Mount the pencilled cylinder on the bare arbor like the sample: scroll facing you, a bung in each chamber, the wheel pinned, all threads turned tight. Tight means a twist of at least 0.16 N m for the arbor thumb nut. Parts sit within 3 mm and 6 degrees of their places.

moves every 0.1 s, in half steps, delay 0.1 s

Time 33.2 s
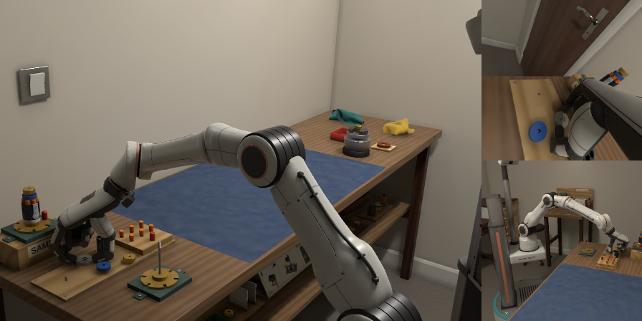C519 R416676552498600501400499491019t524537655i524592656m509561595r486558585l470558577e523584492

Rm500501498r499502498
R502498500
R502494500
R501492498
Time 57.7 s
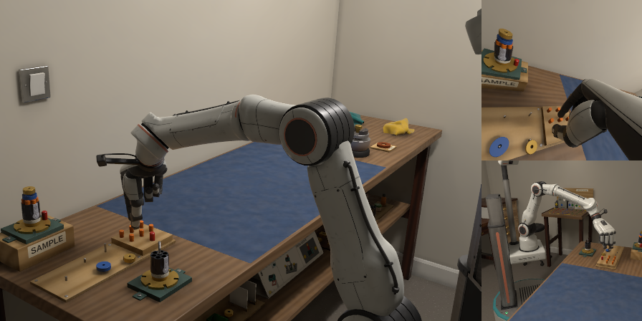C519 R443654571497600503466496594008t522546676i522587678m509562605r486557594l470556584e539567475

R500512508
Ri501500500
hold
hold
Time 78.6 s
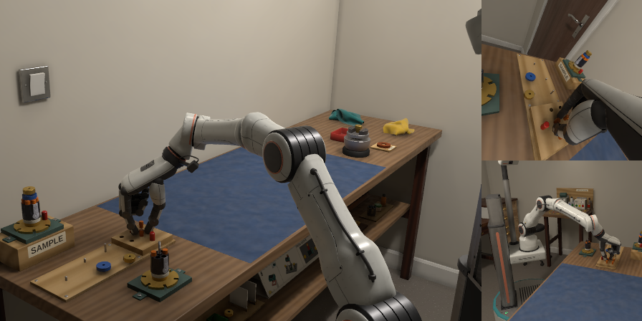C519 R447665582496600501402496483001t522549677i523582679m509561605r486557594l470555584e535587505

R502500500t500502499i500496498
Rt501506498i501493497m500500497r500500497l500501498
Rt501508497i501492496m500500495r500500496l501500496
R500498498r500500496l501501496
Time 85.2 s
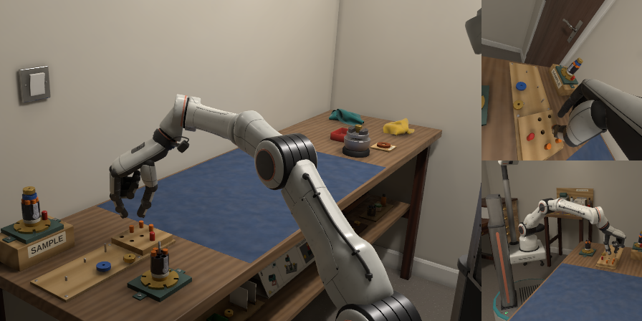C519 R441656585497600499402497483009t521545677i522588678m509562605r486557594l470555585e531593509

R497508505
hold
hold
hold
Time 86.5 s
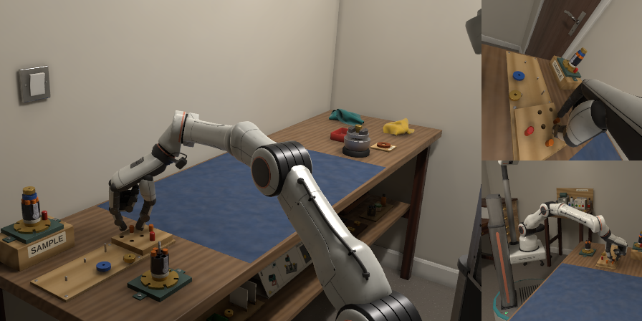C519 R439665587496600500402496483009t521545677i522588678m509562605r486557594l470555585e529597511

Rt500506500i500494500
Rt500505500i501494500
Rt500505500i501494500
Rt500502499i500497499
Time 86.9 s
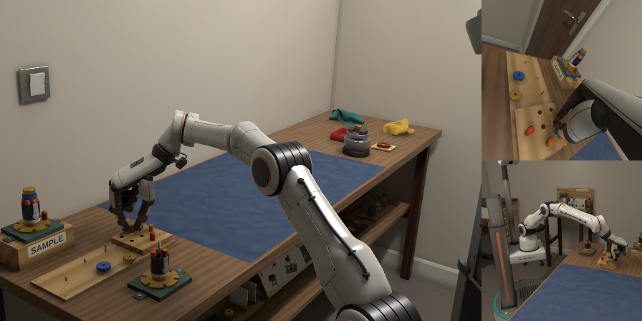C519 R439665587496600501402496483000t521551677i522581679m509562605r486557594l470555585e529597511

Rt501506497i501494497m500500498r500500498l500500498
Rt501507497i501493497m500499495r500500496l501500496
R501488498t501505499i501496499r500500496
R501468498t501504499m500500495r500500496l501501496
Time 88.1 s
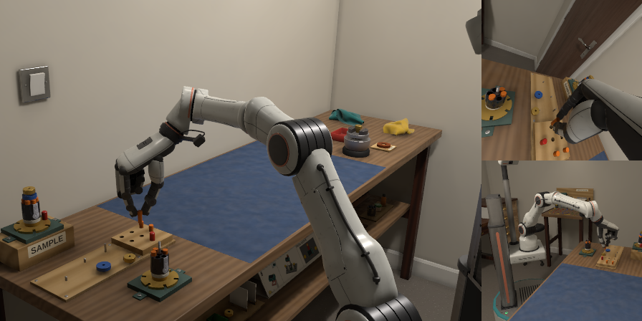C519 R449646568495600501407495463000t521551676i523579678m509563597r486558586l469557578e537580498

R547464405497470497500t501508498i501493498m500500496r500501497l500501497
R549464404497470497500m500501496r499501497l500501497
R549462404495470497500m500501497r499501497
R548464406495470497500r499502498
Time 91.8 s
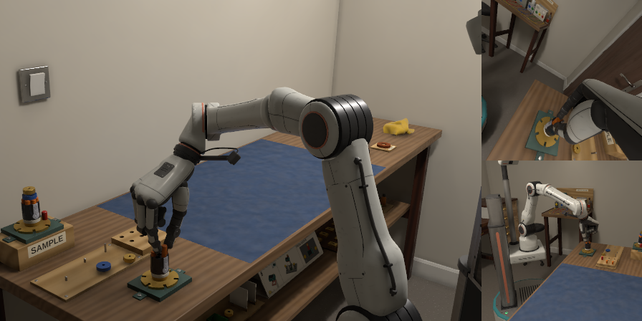C519 R467650531497600498429496430001t521550677i523581679m509563597r486559585l469557577e549565478

Rm500500503r500500503l501500502
Rr500498504l500500504
Rm500500503r500499506
R501494498m500500503r500499504
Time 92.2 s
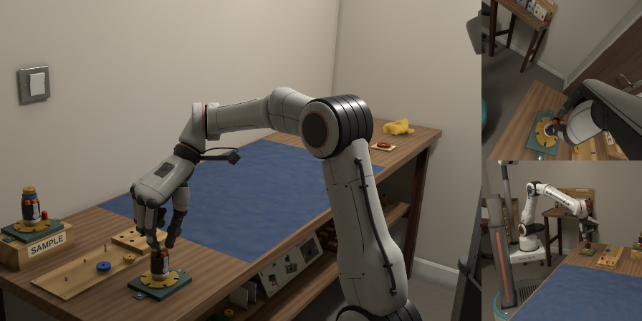C519 R467650531497600498429496430006t521547677i522585679m509563599r486558588l469557579e549565478

R500470500m500500503r500500503l501500502
R498448509500504500500t500498500i500502499m499500503r500500502l501500502
R489458542500514500500m499500503
R482484578500526500500i500502500l501499502
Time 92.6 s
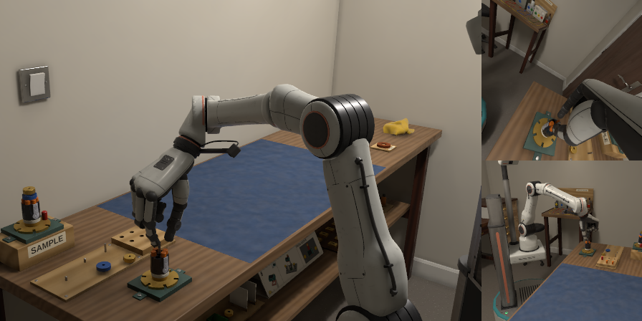C519 R467644532496600498428496430006t521547677i522585678m509563603r486557593l469557582e549565477

R474508599500534500500m500499502
R473516601500534500500
R473518601502534501500
R473518603504536501500
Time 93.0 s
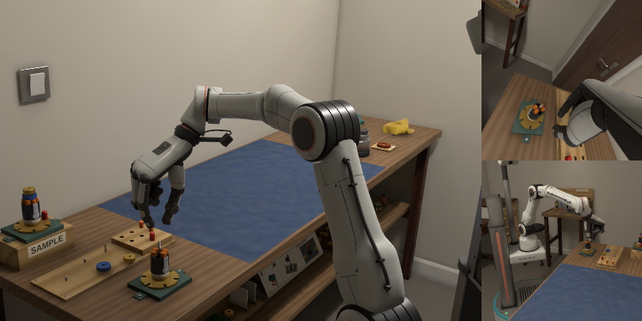C519 R462644551497600498415496448008t521545677i522587678m509562606r486557594l470556584e545570488

R475516603505536503500
R473520603503534503500
R474532597503530503500
R477546586504524501500
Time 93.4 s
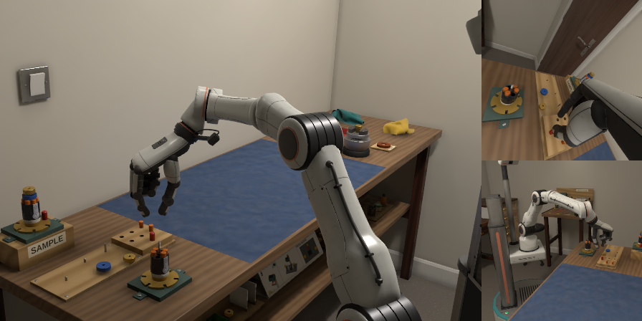C519 R456647573497600498404496471008t521545677i522587678m509562606r486557594l470556584e540580500

R483552566504514501500
R488550544
R495530522505502503500
R499508504
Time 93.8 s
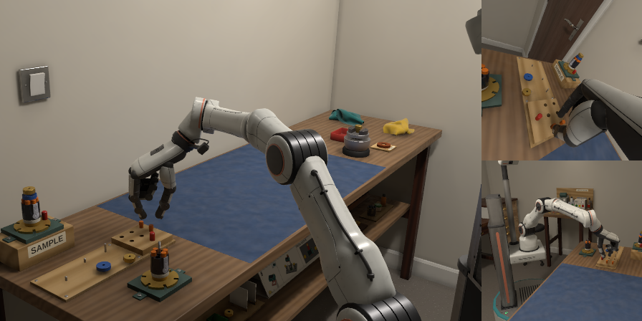C519 R452658588497600499402497482008t521545677i522587678m509562606r486557594l470556584e536591510

R501496498
hold
hold
hold
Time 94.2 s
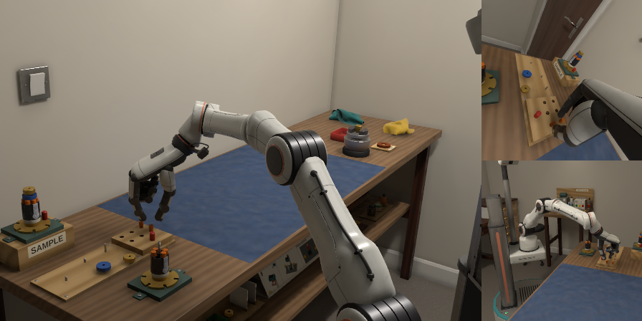C519 R452659589496600501402496483008t521545677i522587678m509562606r486557594l470556584e536590509

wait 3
R501510498
R501524498
R502528500
R501524498
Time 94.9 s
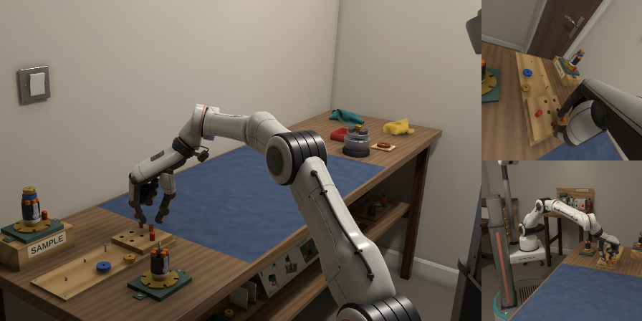C519 R452662589496600501402496483008t521545677i522587678m509562606r486557594l470556584e536590509

R501512498
hold
hold
Rt500505500i500495500
hold
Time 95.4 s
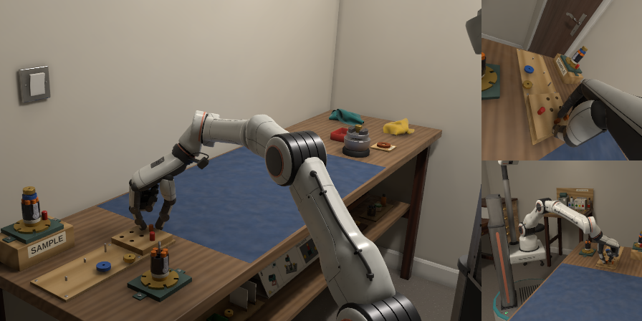C519 R452665589496600501402496483008t521545677i522587678m509562606r486557594l470556584e536591510

Rt500505500i500494500
Rt500504500i500495500
Rt500504500i500494500
Rt501502499i501497499m500500499
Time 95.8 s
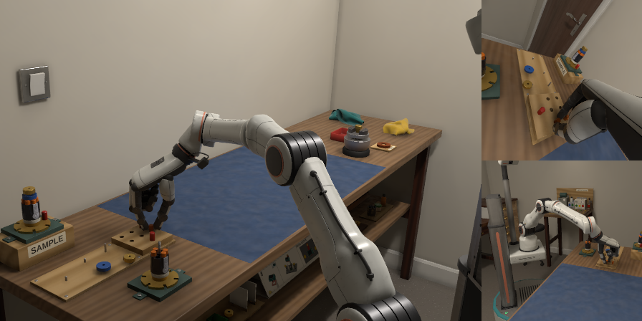C519 R452665589496600501402496483000t521550677i522581679m509562606r486557594l470556584e536591510

Rt501506498i501494497m500500496r500501497l500500498
Rt501508497i501493497m500499495r500500496l501500496
R501488498i501493498m500500495r500500496l501501496
R501470498i501493498m500500495r500500496l501501496
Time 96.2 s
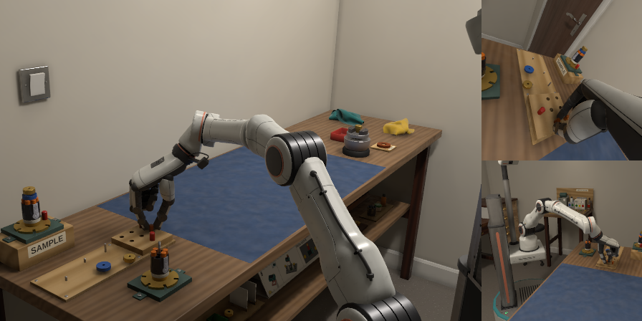C519 R452665589496600501402496483000t521551676i523580678m509562602r486557590l470556581e536590509

R504450489500502500500m500500496r500500496l501501497
R509440469500504500500m500500496r500501496l500501497
R515440443500504500500m500500496r500501496l500501497
R521452423500506500500m500500496r500501496l500501497
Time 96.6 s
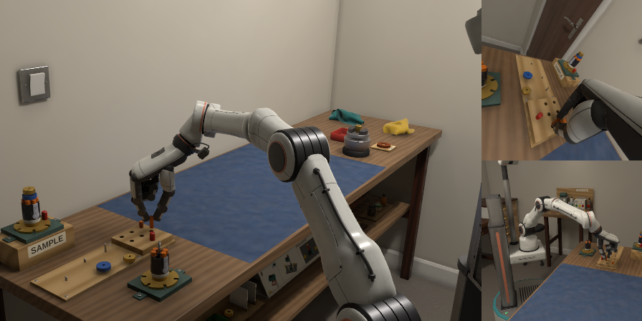C519 R453657586496600501401496484000t521551676i523580678m509562597r486557586l470557577e538586506

R524462410500508500500m500500496r500501496l500501497
R527466405500508498500m500500496l500501497
R525466408500508498500m500501496r499502498
R525466408498508499500
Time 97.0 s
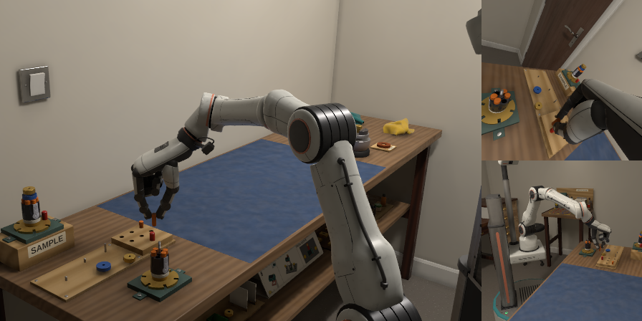C519 R457648568495600502401495490000t521551676i523580678m509563592r486559581l469559573e546570488

R525464406498508499500
R525464408498508499500m500501499r500502499
R522472412500508498500
R521488423500506498500
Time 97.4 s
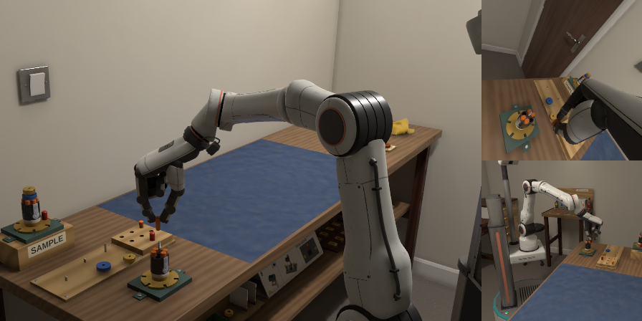C519 R463641548495600502400495497000t521551676i523580678m509564589r486560580l469559572e556561469

R515510443498504499500
R509532475
R501536496
R498518500
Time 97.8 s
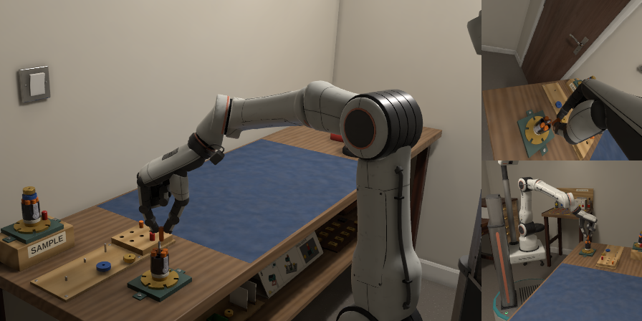C519 R466642536496600502400496500000t521551676i523580678m509565589r486561580l469559572e562559459

hold
R502498500
hold
hold
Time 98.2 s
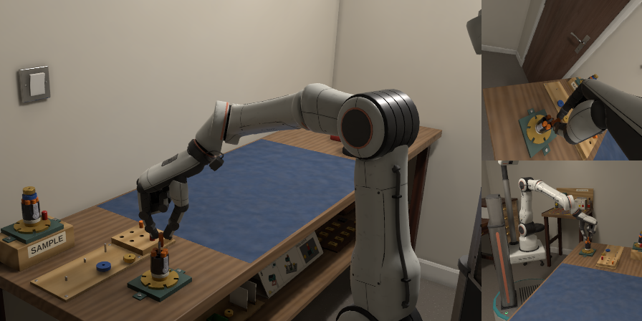C519 R466645536496600501400496500000t521551676i523580678m509565589r486561580l469559572e562559460

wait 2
R500508498
R500516498
R500514500
R500506500502500500500
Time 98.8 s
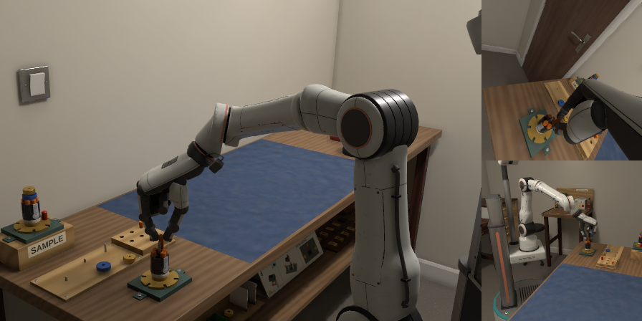C519 R466647536496600501400496500000t521551676i523580678m509565589r486561580l469559572e561559460

R500502500
R500502498
R501504498
R502506500
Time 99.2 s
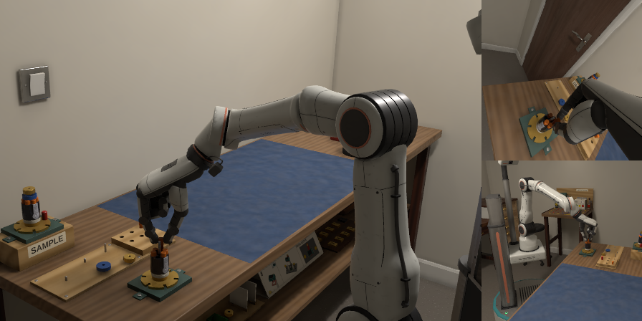C519 R466648536497600502400497500000t521551676i523580678m509565589r486561580l469559572e561559461

hold
hold
hold
R501502498
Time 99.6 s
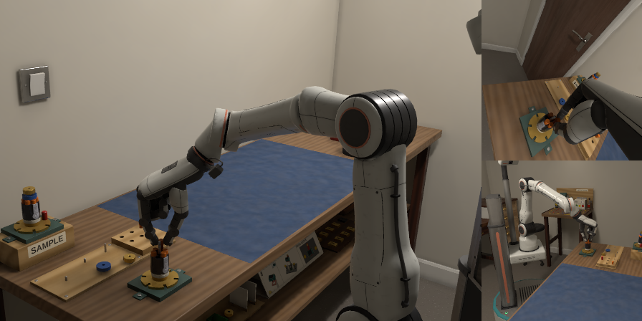C519 R466649536496600502400496500000t521551676i523580678m509565589r486561580l469559572e561559461

R500504498t501505499i501494498
Rt500502500i500498500
Rt500499500i500501500
Ri500501500
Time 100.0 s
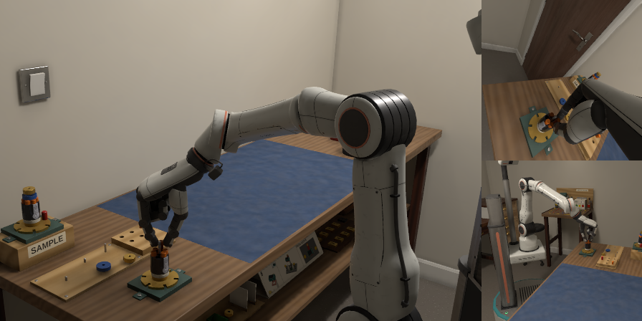C519 R465650536497600502400497500001t521551677i523580679m509564589r486561580l469559572e561559461

Rt500498499i500502499
Rt500498500i499503500
Rt500498500i499503500
Ri499504500m500500503r500499502l500499502
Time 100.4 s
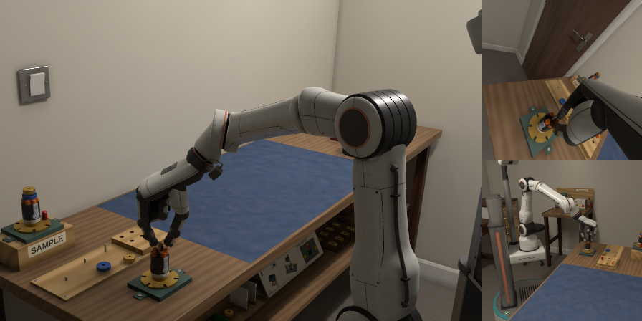C519 R465650536497600502400497500004t521548676i522583678m509564589r486561580l469559572e561559461

R502494500m500498509r500500505l501496504
R500470502t501500500i500502500m500499506r500499506l501497507
R496448511t501498500i500502500m500499509r500499504l501499504
R483458543500502500500m500499507r500496506l501500503
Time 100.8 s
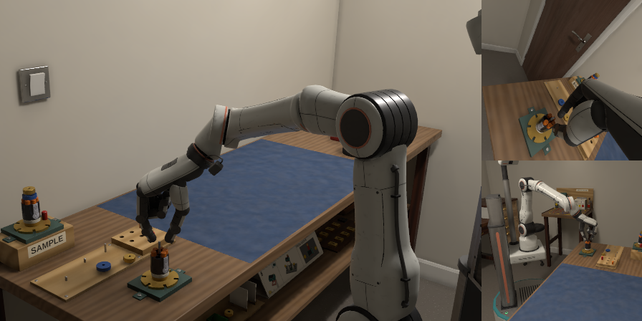C519 R465645537496600502400496500006t521548676i522586678m509563596r486560586l469556578e561559460

R471486577498504500500m500499507r500497505l500500502
R463508597498506500500m499500503r500498505l500500502
R465516603m499500502r500500503l500500502
R464518601500504502500m500500502r500500503l501500502
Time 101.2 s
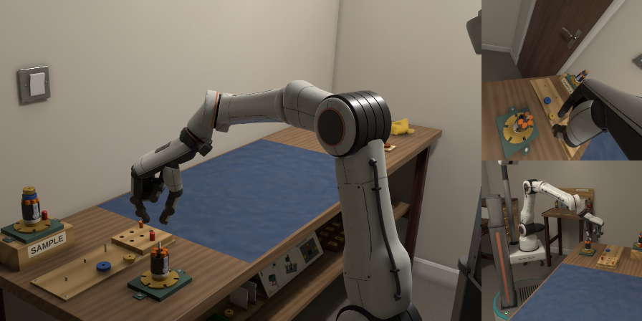C519 R459643554497600501400497503008t521546676i522588678m509562604r486557592l469556581e554562471

R464516601502506501500l501500503
R464516601502506501500
R464520599503506503500l500500502
R465534595
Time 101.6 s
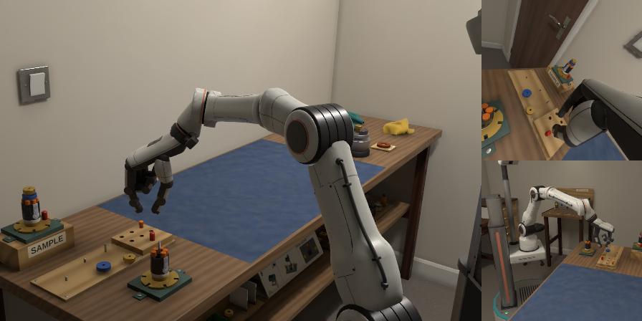C519 R452647576497600500400497506008t521546676i522588678m509562606r486557594l470556584e543572490

R467544586502504501500
R477552567
R485548543
R492528520
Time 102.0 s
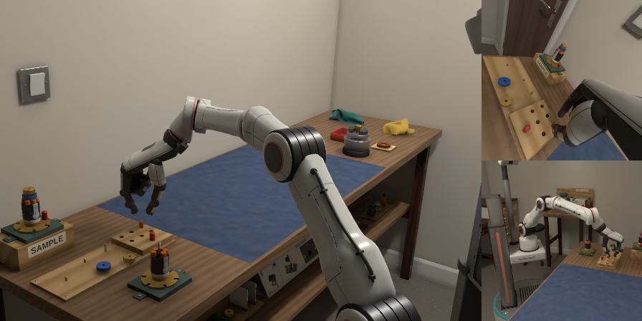C519 R446657593497600500400497508008t521546676i522588678m509562606r486557594l469556585e535587506

R497508505
hold
hold
hold
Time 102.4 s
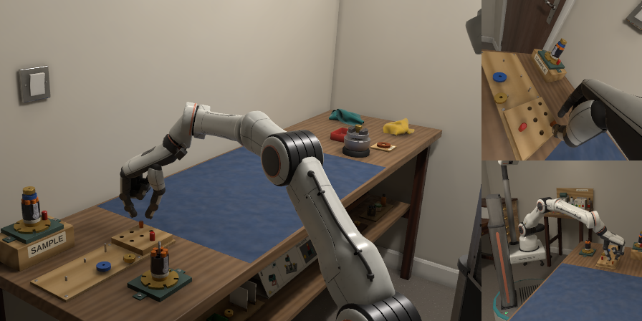C519 R445659594496600501400496509008t521546676i522588678m509562606r486557594l469556585e534590508

R501510498
R501522498
R502528500
R502524500
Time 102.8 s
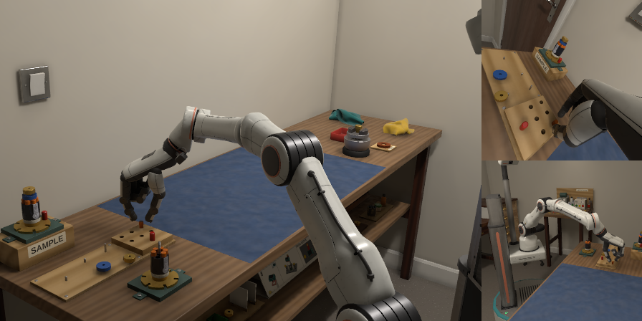C519 R445663594496600501400496509008t521546676i522588678m509562606r486557594l469556585e534590508

R501514498
hold
hold
Rt500501500i500498500
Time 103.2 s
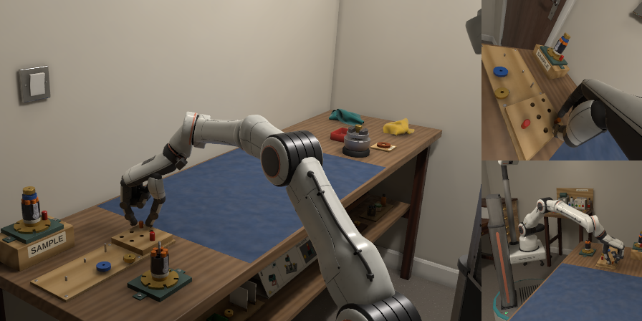C519 R445666594496600501400496509008t521546676i522588678m509562606r486557594l469556585e534590508

Rt500503500i500496500
Ri500495500
Rt500503500i500495500
Rt500503500i501495500
Ri501495500
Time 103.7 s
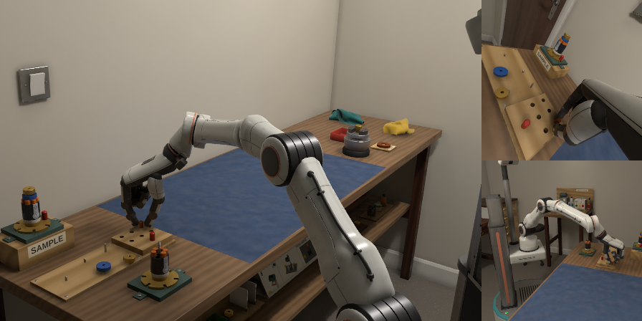C519 R445666594496600501400496509002t522549676i522582678m509562606r486557594l469556585e534590508

Rt500500501i500499500
Rt500502499i500496498m500500499r500500499l501500499
R502498500t500506498i501493497m500500495r500500496l501501496
Rt500507498
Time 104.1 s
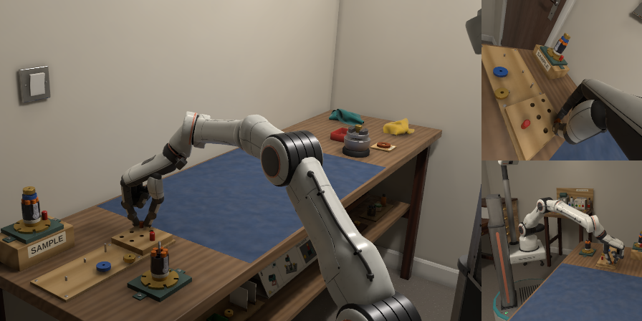C519 R445665594496600501400496509000t522549677i523580678m509562606r486557594l470556584e534590508

R502494500m500500495r500500496l501501496
R501478498t501507498m500500495r500500496l501501497
R501458496r500500496l501501497
R505438486m500500496r500501496l500501497
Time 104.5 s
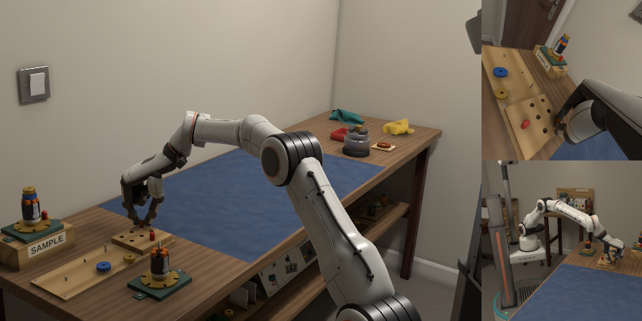C519 R445664594496600501400496509000t521550676i523579678m509562599r486557588l470557579e534590508

R510430471m500500496r500501496l500500497
R518440444m500500496r499501496l500501497
R526458418500500500500m500500496r499501496l500501497
R531468406m500501496l500501497
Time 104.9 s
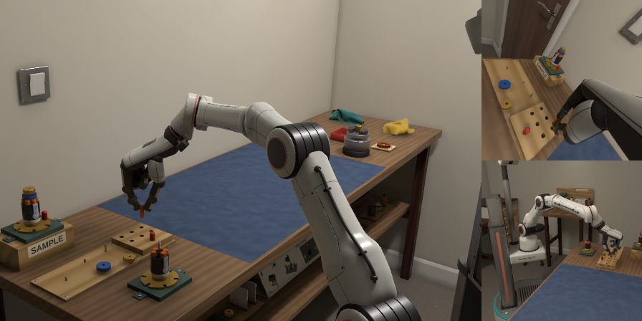C519 R447651588496600502400496509000t522550676i523579678m509562594r486558583l470558575e537582501

R531466406r500502498l500501498
R532468408
R531468406
R531468406m500501499r499502499
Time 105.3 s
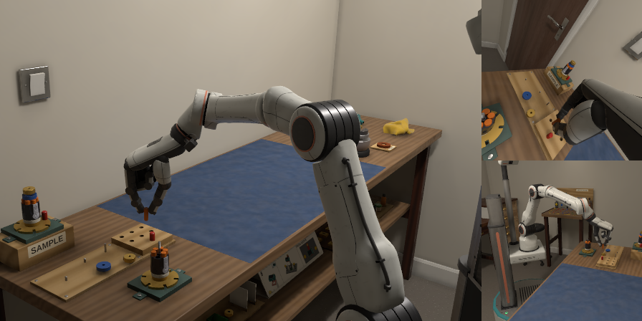C519 R453644568495600502401495509000t522551676i523579678m509563590r486559580l469560572e546568484

R529466407
R529468407
R529468407
R530470409
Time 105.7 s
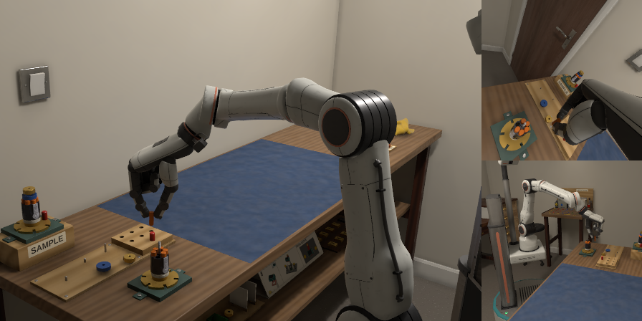C519 R459638548495600502401495509000t522551676i523579678m509564589r485561580l469560572e557560466

R527478415
R519510442
R510544471
R502558491
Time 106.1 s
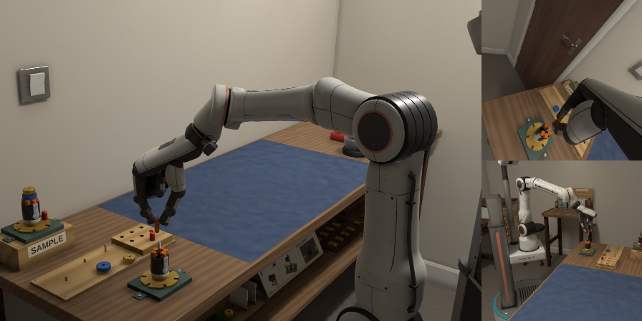C519 R465635531495600503401495509000t522551676i523579678m509564589r485561580l469560572e567558453

R500550498
R500526500
hold
R502498500
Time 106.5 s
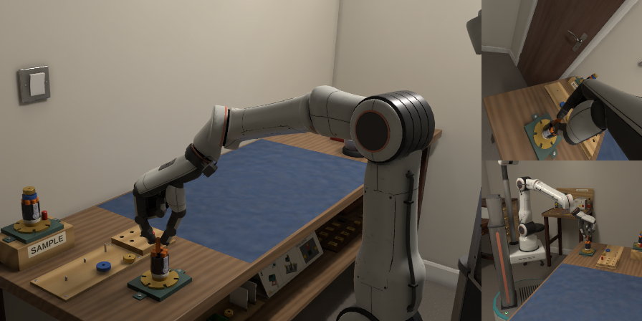C519 R465645529496600501400496509000t522551676i523579678m510564589r485561580l469560572e565558454

hold
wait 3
R500508500
R500516500
R500514500
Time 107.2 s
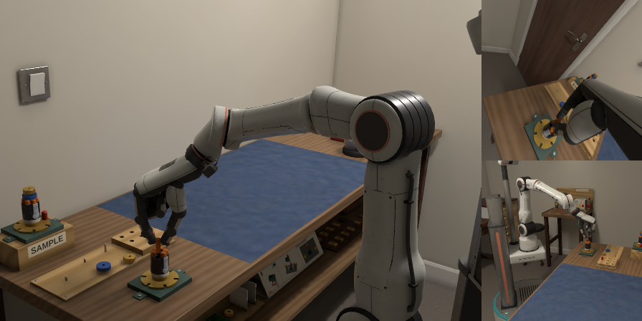C519 R465646530496600501400496509000t522551676i523579678m510564589r485561580l469560572e565558454

R500506500502500500500
R500504500
R500504498
R500504498
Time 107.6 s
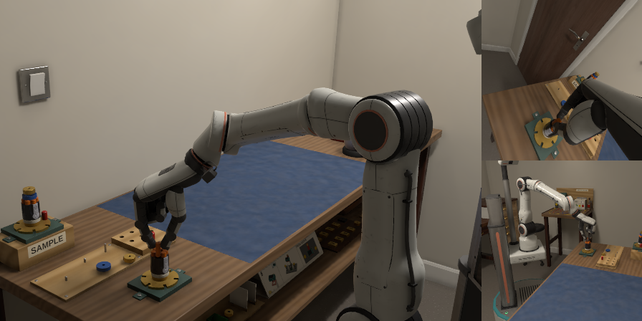C519 R465648530496600502400496509000t522551676i523579678m509564589r485561580l469560572e565558455

R500504500
R502504500
hold
hold
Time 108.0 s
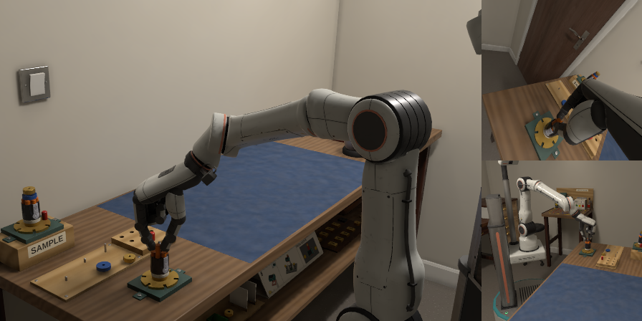C519 R465649530496600502400496509000t522551676i523579678m509564589r485561580l469560572e565558455

R500498500
hold
hold
R500502498
Rt501505499i500496499
